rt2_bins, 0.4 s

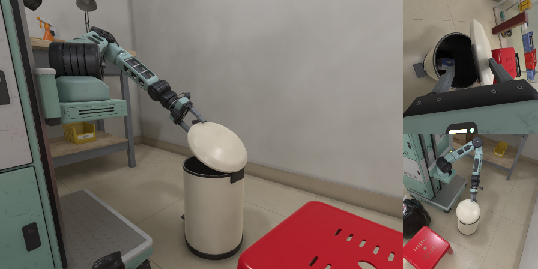R 602 -223 483, 27 -70 -66, -8 -70 71, 80. Camera -24 -794 647, 73 64 -23, 66 -76 -1

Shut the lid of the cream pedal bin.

0 130 148 82 122 130 127 70
